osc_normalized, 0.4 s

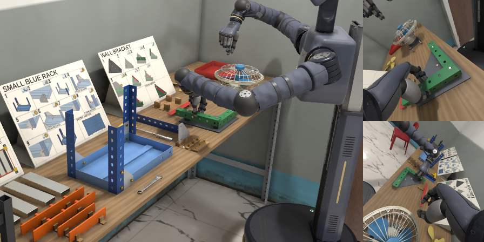R 411 -230 1053, 0 1 -100, 50 87 0, 7, tips 15 31 124, 15 63 125, 6 43 74, -10 40 66, -21 39 59. L 528 66 854, -3 -6 -100, 42 90 -7, 27, tips 15 -26 124, 24 -68 125, 6 -68 125, -10 -42 56, -22 -42 51. Base. Camera 464 2002 1638, 6 -92 -39, -99 -9 5

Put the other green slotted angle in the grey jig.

[0.000, 0.000, 0.000, 0.000, 0.000, 0.000, 0.85, 0.000, 0.000, 0.000, 0.000, 0.000, 0.000, 0.000, 0.000, 0.000, 0.000, 0.000, 0.000, 0.000, 0.000, 0.000, -0.005, 0.000, -0.029, 0.000, 0.000, 0.000, 0.75, 0.000, 0.000, 0.000, 0.000, 0.000, 0.000, 0.000, 0.000, 0.000, 0.000, 0.000, 0.000, 0.000, 0.000, 0.000, 0.000, 0.000, 0.000]
